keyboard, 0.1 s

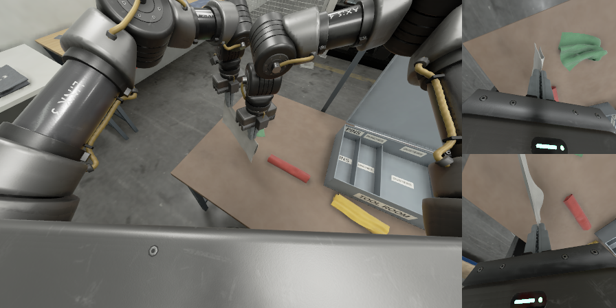R 73 429 344, 0 100 0, 90 0 44, 2. L -6 431 511, -1 100 0, 90 1 44, 2. Base. Head 2 58. Camera 1493, 0 85 53, 100 0 0

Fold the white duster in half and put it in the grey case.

R> x2 L> x2 B 0 0 -0.2
